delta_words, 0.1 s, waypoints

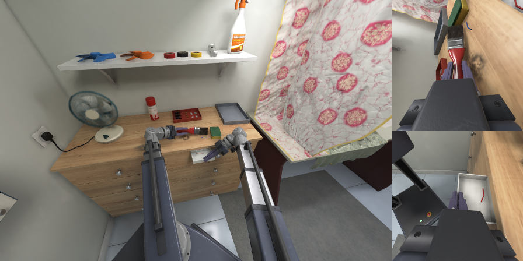R 55 619 472, -75 62 -22, -20 10 97, 2. L -69 562 659, 74 38 56, -4 85 -53, 22. Camera 1450, 0 65 76, 100 0 0

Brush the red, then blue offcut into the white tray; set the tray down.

R near 1 tipaway 0 close 2 L down 3 near 4 tipaway 0 close 21
